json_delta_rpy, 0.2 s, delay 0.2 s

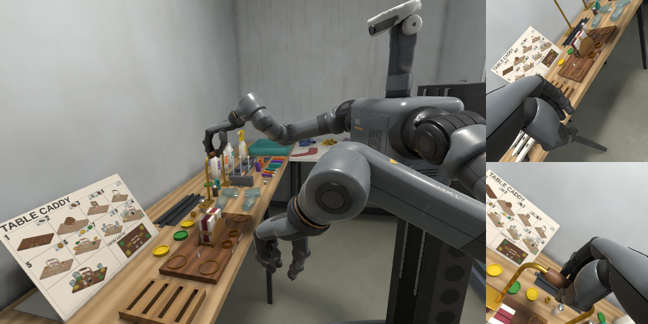R 619 -144 342, 24 -8 -97, 93 -28 25, 16, tips 17 28 124, 25 61 125, 6 61 125, -14 61 121. L 439 350 230, -1 0 -100, -71 70 1, 21, tips 16 -28 123, 25 -65 125, 6 -66 124, -13 -40 67. Base. Camera 493 734 545, 2 -96 -27, -100 -1 -6

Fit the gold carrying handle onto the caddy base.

{"right": {"position": {"x": 6.6, "y": 18.5, "z": -30.1}, "rotation": {"roll": 0.1, "pitch": -0.4, "yaw": -0.1}, "grip": 0.02}}
